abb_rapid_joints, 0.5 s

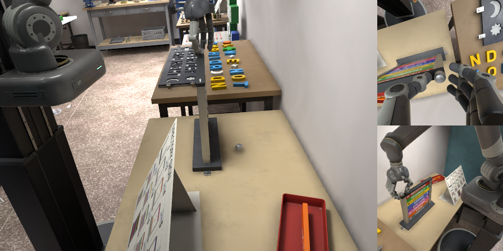R joints -53 28 -9 101 -11 59 -53, 436 396 345, 0 0 -100, 19 98 0, 39, tips 0 -32 176, 30 29 178, 0 30 178, -30 29 178. Torso joints 892. Base. Camera 607 -716 623, -19 86 -48, 98 17 -9
MoveAbsJ [-53.5,28.4,-8.8,101.3,-10.6,59.4,-52.9], vmax, fine, tool0;
g_MoveTo 38.6;
Set_thumb [0.0,-31.8,176.1];
Set_index [30.3,29.1,178.0];
Set_middle [0.0,30.0,178.1];
Set_ring [-30.3,29.2,177.9];
Set_torso [892.1];
Set_base [0.0,0.0,0.0];

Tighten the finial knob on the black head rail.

MoveAbsJ [-42.7,28.3,4.8,101.5,-18.7,58.8,-109.1], vmax, fine, tool0;
g_MoveTo 33.0;
Set_thumb [0.0,-26.8,176.1];
Set_index [30.3,24.1,178.0];
Set_middle [0.0,25.0,178.1];
Set_ring [-30.3,24.2,177.9];
Set_base [0.2,0.0,0.0];
